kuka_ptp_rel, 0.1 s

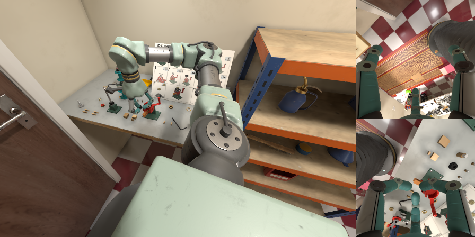R joints 101 79 -92 118 -126 120 -98, 371 -432 105, 0 0 -100, 11 -99 0, 19, tips 0 -17 132, 15 9 133, -15 9 133. L joints -9 118 28 122 -92 107 -83, 326 355 243, 0 0 -100, 0 -100 0, 142, tips 0 82 147, 71 -41 147, -71 -41 147. Torso joints 316. Base. Head -68 46. Camera 53 -90 502, 26 -64 -73, -93 -37 0

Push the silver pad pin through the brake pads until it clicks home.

R: PTP_REL {A1 2.09, A2 -1.78, A3 -3.57, A4 -5.20, A5 1.05, A6 -2.15, A7 -4.52}
R: GRIP(19.7)
L: PTP_REL {A1 0.09, A2 0.06, A3 0.02, A4 -0.08, A5 0.06, A6 0.11, A7 -0.11}
SET_torso({t1 -0.9})
